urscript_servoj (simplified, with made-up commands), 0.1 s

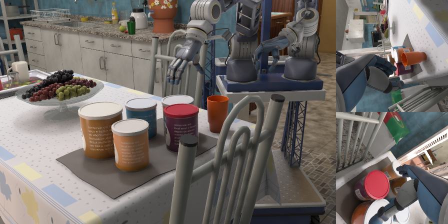R joints 0 38 -39 79 26 35 -2, 781 -411 209, 0 0 -100, 77 -64 0, 81, tips 12 -28 92, 18 106 93, 4 107 94, -11 107 91. L joints -29 18 -11 115 -89 -44 10, 655 -154 209, 60 -29 -74, 29 95 -13, 28, tips 12 -19 104, 17 -59 105, 3 -60 105, -10 -60 102. Torso joints 419. Camera 1828 -471 493, -94 -1 -35, 0 100 -3
right: servoj([0.0027, 0.6588, -0.6858, 1.3772, 0.4496, 0.6089, -0.0387])
right: rq_move(0)
right: set_thumb([0.012, -0.028, 0.092])
right: set_index([0.018, 0.106, 0.093])
right: set_middle([0.004, 0.107, 0.094])
right: set_ring([-0.011, 0.107, 0.091])
left: servoj([-0.5013, 0.3082, -0.1873, 2.0055, -1.5542, -0.7646, 0.1707])
left: rq_move(167)
left: set_thumb([0.012, -0.019, 0.104])
left: set_index([0.017, -0.059, 0.105])
left: set_middle([0.003, -0.060, 0.105])
left: set_ring([-0.010, -0.060, 0.102])
set_torso([0.419])

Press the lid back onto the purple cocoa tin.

right: servoj([0.0004, 0.6589, -0.6865, 1.3780, 0.4491, 0.6082, -0.0369])
right: set_thumb([0.013, -0.028, 0.092])
right: set_middle([0.004, 0.108, 0.093])
left: rq_move(165)
left: set_thumb([0.013, -0.019, 0.105])
